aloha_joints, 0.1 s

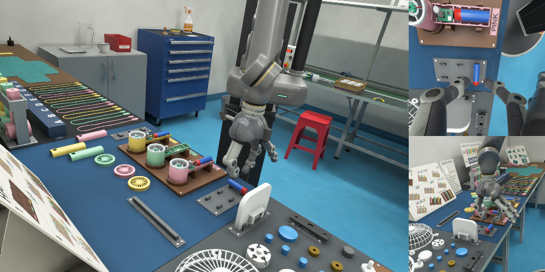R joints 4 28 2 128 -9 28 -151, 470 -13 76, 0 0 -100, -81 59 0, 28, tips 0 -27 175, 30 125 157, 0 25 178, -30 124 157. Torso joints 810. Base. Camera 1206 -52 502, -90 -10 -42, -16 98 12
[0.064, 0.487, 0.036, 2.241, -0.164, 0.481, -2.629, 0.18, 0.000, -0.027, 0.175, 0.030, 0.125, 0.157, 0.000, 0.025, 0.178, -0.030, 0.124, 0.157, 0.810, 0.000, 0.000, 0.000]

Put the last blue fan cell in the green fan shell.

[0.065, 0.497, 0.036, 2.240, -0.162, 0.471, -2.626, 0.19, 0.000, -0.026, 0.175, 0.030, 0.125, 0.157, 0.000, 0.025, 0.178, -0.030, 0.124, 0.157, 0.810, 0.000, 0.000, 0.000]
